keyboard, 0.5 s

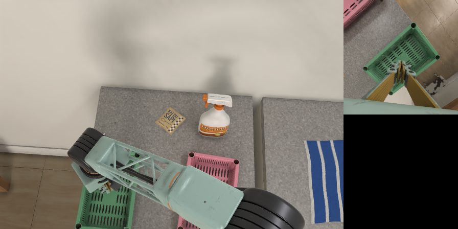R -184 1257 336, 0 100 0, -81 0 -59, 2. Base. Camera 2221, 2 90 43, 100 -2 0

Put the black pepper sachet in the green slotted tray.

> f50 z40
